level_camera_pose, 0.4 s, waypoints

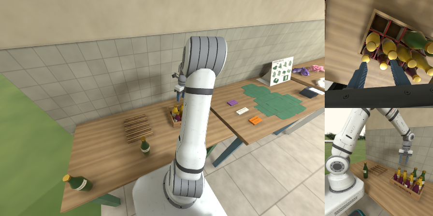R 135 514 617, 0 100 0, 72 0 69, 46. Base. Camera 770, 0 71 71, 100 0 0
R534629404500600500572500569046 B500500500

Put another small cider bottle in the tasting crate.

R509629374500600500572500569046
